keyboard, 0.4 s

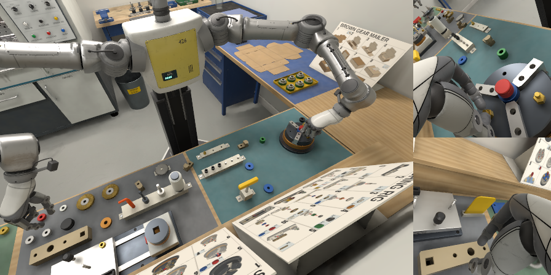R -530 563 195, 1 100 0, -28 0 -96, 10, tips 16 33 135, 17 71 136, 7 47 81, -11 43 71. L 416 645 553, 0 100 1, 98 0 18, 0, tips 18 -40 123, 19 -62 124, 7 -49 68, -11 -46 61. Camera 732, -5 75 66, 100 6 0

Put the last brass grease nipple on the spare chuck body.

L> a10 r17 s1 e1 z8 thumb 0 3 0 index -1 -4 0 middle 0 1 10 ring 0 2 9
